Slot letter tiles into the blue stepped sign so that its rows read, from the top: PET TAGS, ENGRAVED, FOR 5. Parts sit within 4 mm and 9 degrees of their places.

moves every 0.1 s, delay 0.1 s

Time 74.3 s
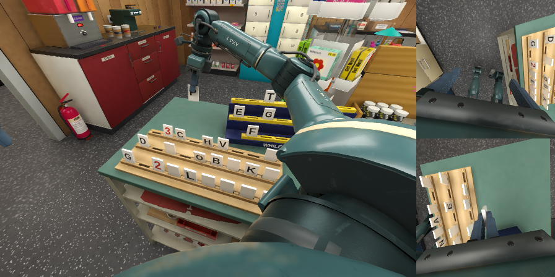C542 R486570398475597502524504597006e551540349 L408546288500600500572500569110e390502216 E457541

R569501517501496499500
R567501517502496500500
R563500515502497500500
R557500514501498499500
R544500511501498499500
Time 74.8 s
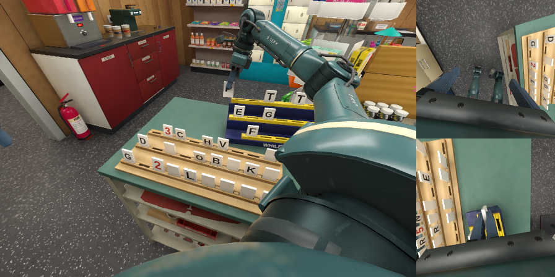C542 R521570407475597503518501598006e569540344 L408546288500600500572500569110e390502216 E457541

R530500508
R516500504
R506500501
R501502500
R500505500
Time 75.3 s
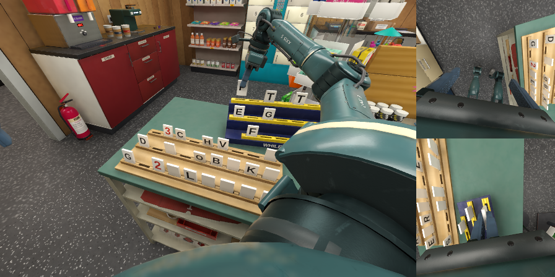C542 R532570409476597504516500599006e573540342 L408546288500600500572500569110e390502216 E457541

R500507500
R500506500
hold
hold
hold
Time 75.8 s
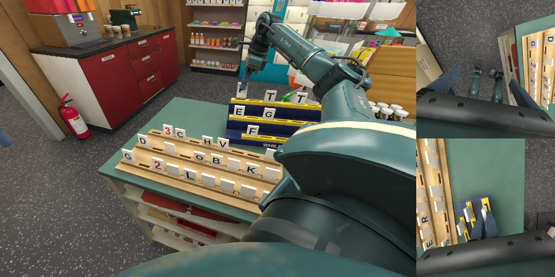C542 R532573409476597504517500599006e574541341 L408546288500600500572500569110e390502216 E457541

R499502501501500500500
R498504502
R498505501
R498504501
R499506500
R500508500
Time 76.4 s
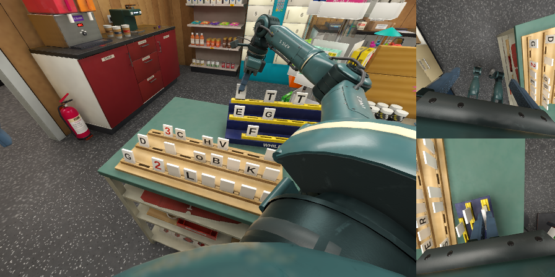C542 R531575410476597505517499599006e574541341 L408546288500600500573500569110e390502216 E457541

R501509500
R501510500
R500509500
R500507500
hold
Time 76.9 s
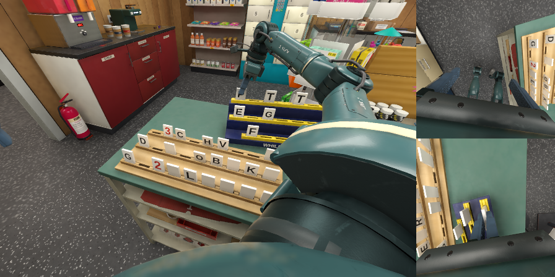C542 R532579410476597505517499599006e575542341 L408546288500600500573500569110e390502216 E457541

hold
hold
R500502500500500500516
R500499500
R500493500
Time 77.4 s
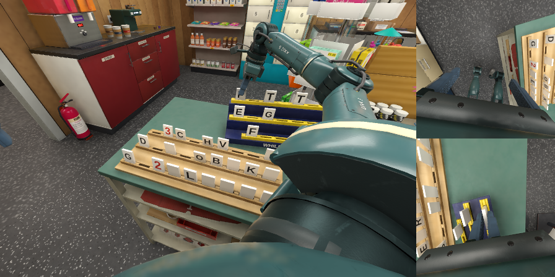C542 R532579410476597505516499599014e575542341 L408546288500600500573500569110e390502216 E457541

R500486499
R499479499
R496475499
R487481494500501499500
R475490489499501498500e494495503 Le500500499
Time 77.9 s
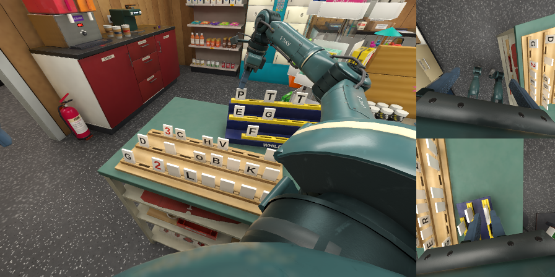C542 R530570409476597505517499599022e574541341 L408546288500600500572500569110e390502216 E457541

R461497483498502497500
R449499478498502497500
R441501473497502496500
R439500473497503496500
R438500473497503496500
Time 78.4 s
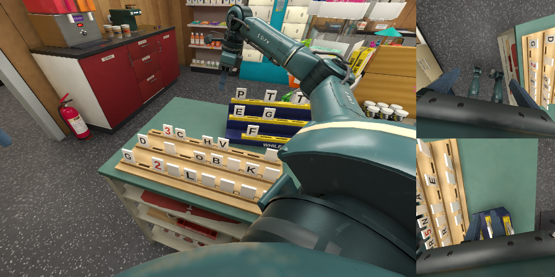C542 R507569399482598502520501598022e567539345 L408546288500600500572500569110e390502216 E457541

R438500473497503497500
R438500472497502497500
R439500472497502496500
R439500473497503496500
R438501473497503497500
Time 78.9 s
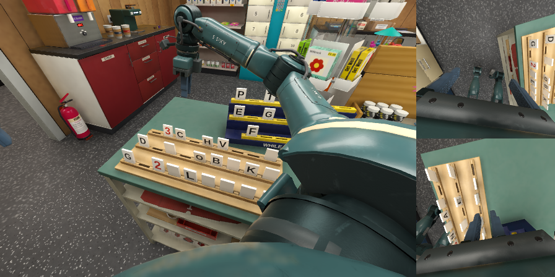C542 R475569384489599498525505597022e545539350 L408546288500600500572500569110e390502216 E457541

R439504473497503497500e448493497
R440509473497502497500
R445520475498502497500
R452533478498502497500
R465540485498502498500
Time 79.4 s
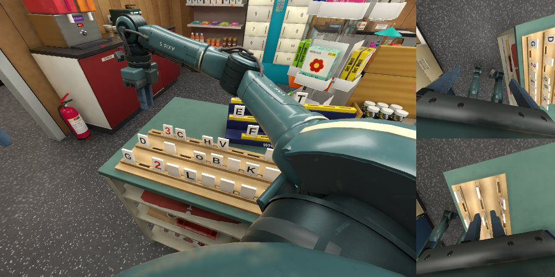C542 R445575370495600493530508595022e518537348 L408546288500600500572500569110e390502216 E457541

R476541490
R488537495
R495531498
R499523500
R500516500500500500500
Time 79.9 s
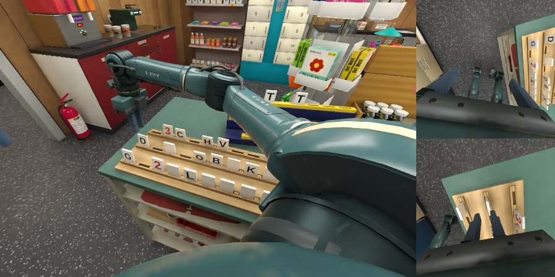C542 R436594366496600492531509594022e508545345 L408546288500600500573500569110e390502216 E457541

R500509500
R500504500
hold
hold
R500506501
R501512501
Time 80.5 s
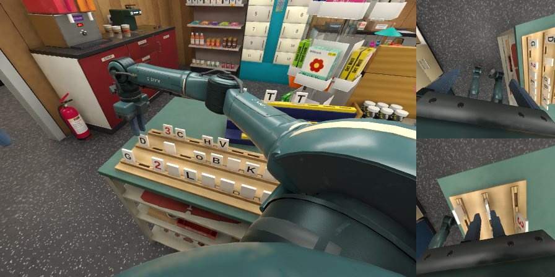C542 R436597366496600492531509594022e508547345 L408546288500600500572500569110e390502216 E457541

R501516501
R500517501
R500516500
R500512500
R500507500
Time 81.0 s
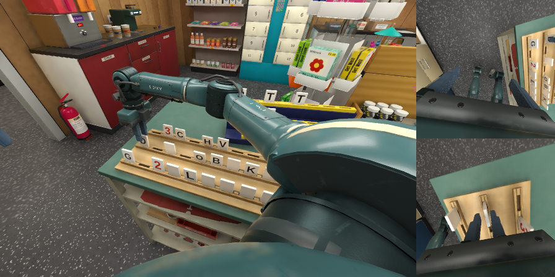C542 R436605366496600492531509595022e508551344 L408546288500600500572500569110e390502216 E457541

R500504500500500500478
hold
hold
hold
hold
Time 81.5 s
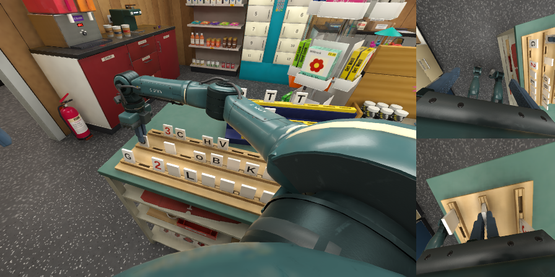C542 R436607366496600492531509595007e508552344 L408546288500600500572500569110e390502216 E457541

hold
R500499500
R500495500
R500488500
R501474500
R505461500
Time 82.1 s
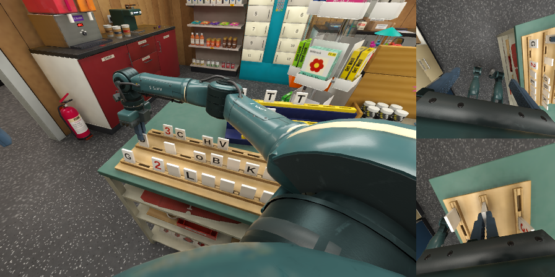C542 R436603366496600492531509595006e508551344 L408546288500600500572500569110e390502216 E457541

R516454501
R529457501
R546469503500499499500
R558481503
R566492503500499499500
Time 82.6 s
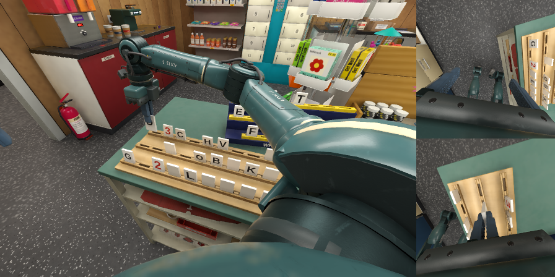C542 R450584368496600493531508595006e520543349 L408546288500600500572500569110e390502216 E457541

R569498503500498500500
R570501503500498499500
R571502503500498499500
R570501504
R570501504501498499500
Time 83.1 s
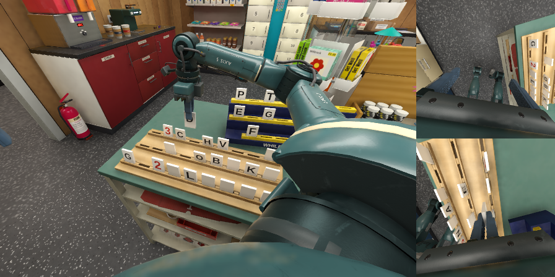C542 R486582369497600494528507596006e553544349 L408546288500600500572500569110e390502216 E457541

R570501503
R569500503
R569500503500499499500
R569501503501498499500
R568501503501498500500
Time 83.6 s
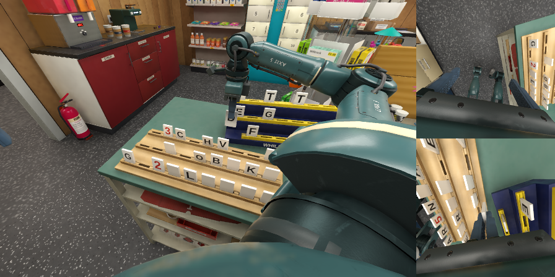C542 R522582371498600495526505597006e583542336 L408546288500600500572500569110e390502216 E457541

R569500504500498500500
R569500504500498499500
R569500503501498499500e526496466
R569500503
R569500503501499500500
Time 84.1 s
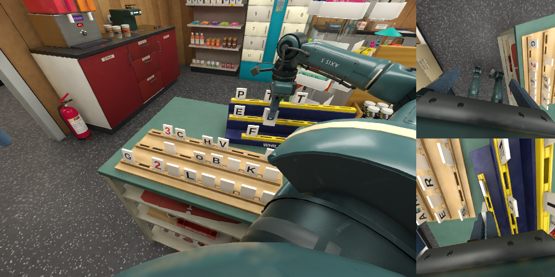C542 R558582373498600497522504597006e601537317 L408546288500600500572500569110e390502216 E457541

R569501503
R568501503501498499500
R568500504501498499500
R568500504501498499500e505500488
R568500503501498499500e503503493
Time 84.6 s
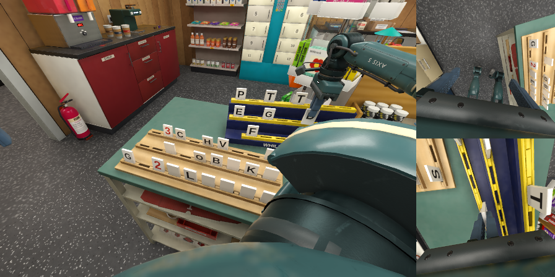C542 R593582375499600498520502598006e608535304 L408546288500600500572500569110e390502216 E457541

R568500503
R562500503501499500500
R555500504501498499500
R541500503501498499500
R527500502
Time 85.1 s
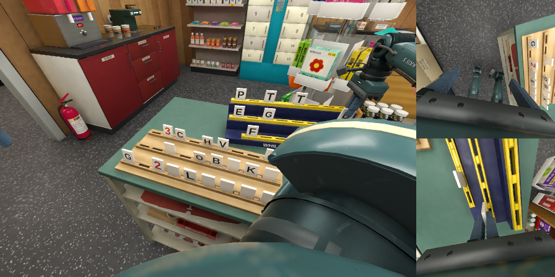C542 R626583377499600499517501598006e608536304 L408546288500600500573500569110e390502216 E457541

R514500502
R506501502
R501503501
R500505500
R499505500
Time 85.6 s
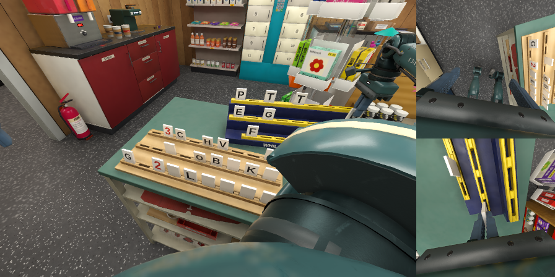C542 R631583377500600500517500599006e607535307 L408546288500600500572500569110e390502216 E457541

R499505501
hold
hold
hold
R498503501501500500500
R497506501
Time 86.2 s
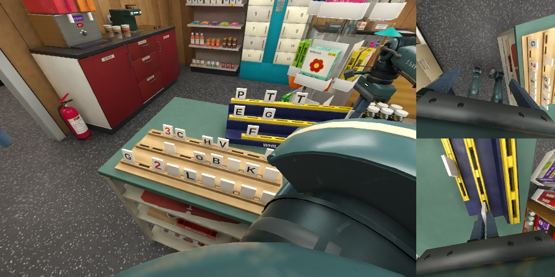C542 R631585377500600500517500599006e607536307 L408546288500600500572500569110e390502216 E457541

R499508501
R502508500
R503509500
R502511501
R500509500
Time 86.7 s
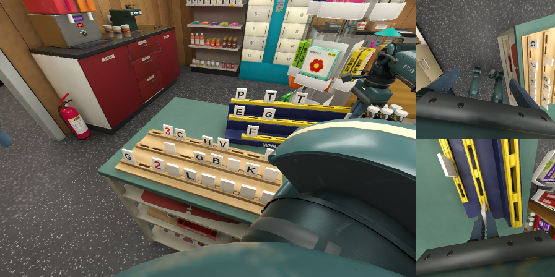C542 R631589378500600501517499599006e607537306 L408546288500600500573500569110e390502216 E457541

R499506500
R499505500
hold
hold
R500503500500500500516
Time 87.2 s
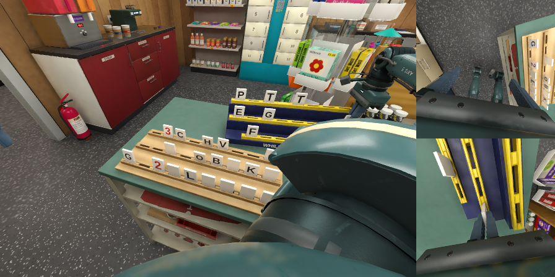C542 R631590378500600501517499599006e607537306 L408546288500600500573500569110e390502216 E457541

R501499500
R501493500e500502499
R500485499
R498478499500499500500
R495475498500497500500
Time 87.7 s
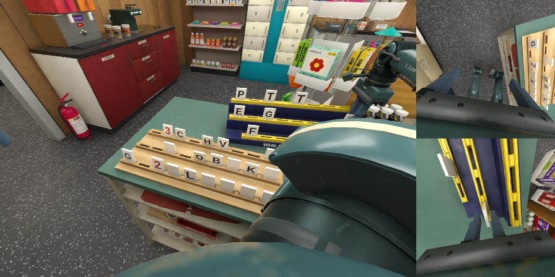C542 R631586378500600501517499599022e607537306 L408546288500600500572500569110e390502216 E457541

R482482496500489501500
R468491493500481502500
R451498489500471502500e508502481
R439500485499464503500e507503482
R433500482499460504500e505503487
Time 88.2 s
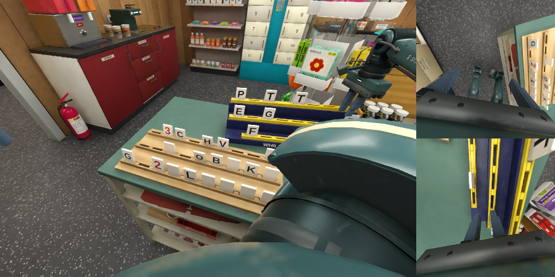C542 R615580374498600501484499599022e609535300 L408546288500600500572500569110e390502216 E457541

R431499481498458504500e503505492
R430499480498457503500
R430500479497457503500
R431501477497457503500
R432500476496457503500e494505518
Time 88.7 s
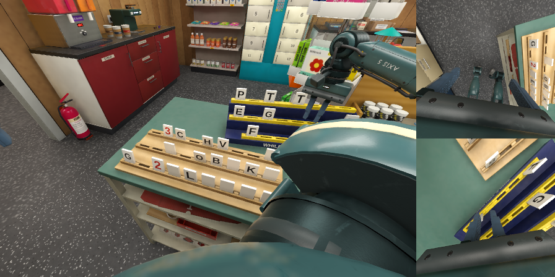C542 R580580363495600494421500562022e611536297 L408546288500600500573500569110e390502216 E457541

R432499474496457502500
R433499473496458501500
R435500471496458500500
R436500469496457500500
R438500468496458500500
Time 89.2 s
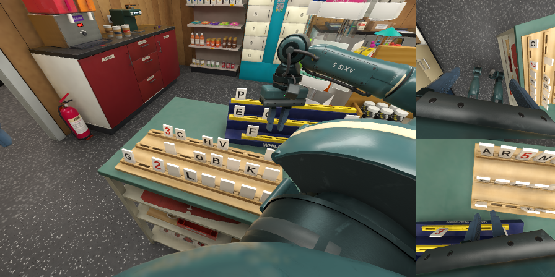C542 R546580349502599485400501490022e605538310 L408546288500600500572500569110e390502216 E457541

R438500467496458500500
R438500466497458499500
R440500467497459498500
R443500468498460498500e433506548
R449501470498464498500e433502539
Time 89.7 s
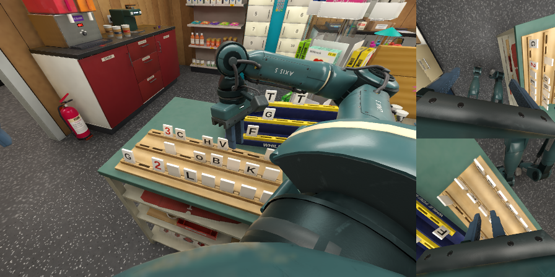C542 R515580331516598486434500425022e583541335 L408546288500600500573500569110e390502216 E457541

R460508476499472498500e445500526
R472517484499481499500e462499515
R485524492499490500500
R494529497500496500500
R498527499500499500500
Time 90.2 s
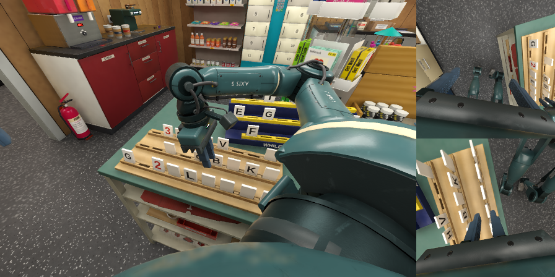C542 R499587322523597492467500406022e558542348 L408546288500600500573500569110e390502216 E457541

R499521500
R500512500
R500506501
R500502500
hold
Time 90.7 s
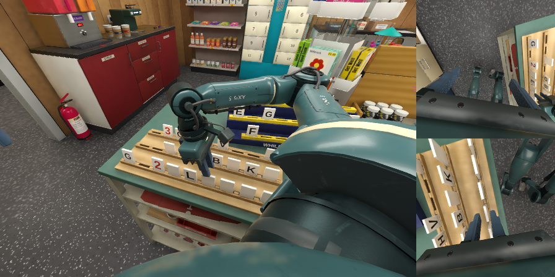C542 R499595322523597492468500405022e558545348 L408546288500600500573500569110e390502216 E457541

hold
hold
hold
R500507501499499500500
R500513501499498500500
R500519500
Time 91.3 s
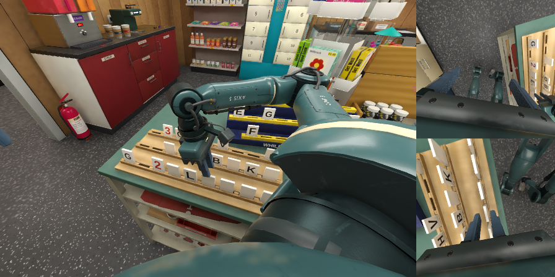C542 R499596322523597492468500405022e558546347 L408546288500600500572500569110e390502216 E457541

R500520500500499500500
R500518500
R500514500
R500509500
R500505500500500500478
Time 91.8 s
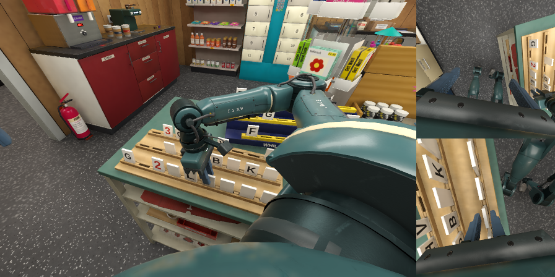C542 R499605322523597492470499405022e558549347 L408546288500600500572500569110e390502216 E457541

hold
hold
hold
hold
hold
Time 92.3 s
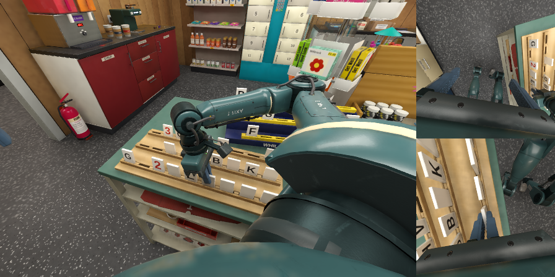C542 R499606322523597492470499405006e558550347 L408546288500600500572500569110e390502216 E457541

R500499500
R500495500
R500489500
R501474501500501500500
R502460503500503500500
R506451508500511500500e509480498
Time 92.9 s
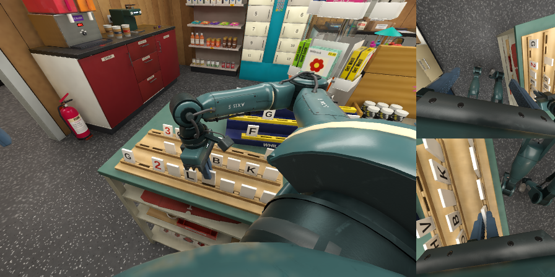C542 R499599322523597492469499405006e559548347 L408546288500600500572500569110e390502216 E457541

R511448515500520500500e517478495
R517450524500531500500
R522454530500540500500
R524465534500546500500
R525477536500548500500
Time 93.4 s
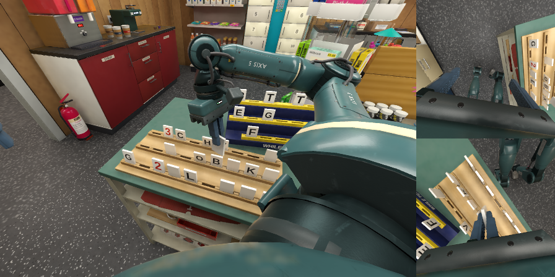C542 R507575333516597482427499432006e569540344 L408547288500600500573500569110e390502216 E457541

R525489538500548500500
R525496539500548500500
R524500538500548499500
R523501539501548500500
R524501539501548500500
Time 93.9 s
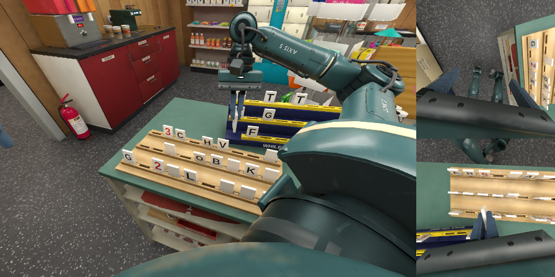C542 R519570353496597475401500513006e584540335 L408547288500600500573500569110e390502215 E457541

R524500540501548500500
R524500540500548499500
R525500541500548499500e508504493
R525500541501548500500
R525500540501547500500
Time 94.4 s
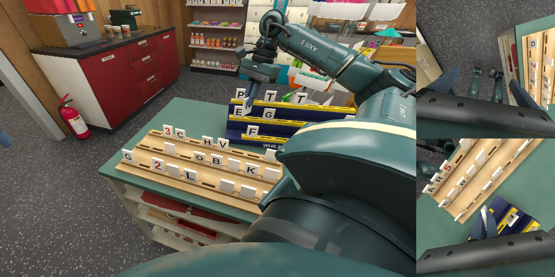C542 R532570374480597487445500584006e591539329 L408546288500600500572500569110e390502215 E457541

R524500538500544500500
R521502533500538499500
R516509526501529499500
R510518517501520499500
R505525509500511500500
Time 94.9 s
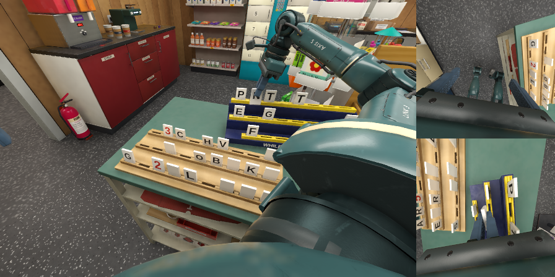C542 R543572391477597503509500600006e592539328 L408546288500600500572500569110e390502216 E457541

R502528503
R501525501500501500500
R500519500
R499511500
R500505500
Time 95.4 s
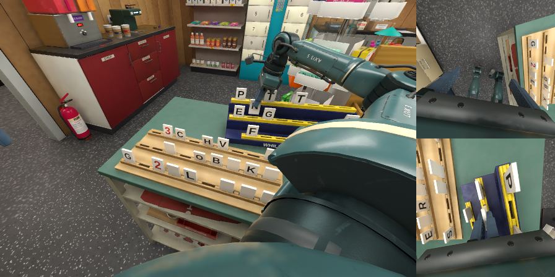C542 R544584393477597504517500599006e594540326 L408546288500600500572500569110e390502216 E457541

R500502500
hold
hold
hold
R500502498500500501500
R500505498501500502500
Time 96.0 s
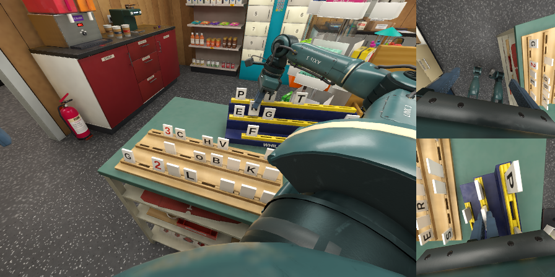C542 R543585393477597504516500599006e594540326 L408546288500600500572500569110e390502216 E457541

R501507498
R501508499
R501509500
R500510500
R500509500
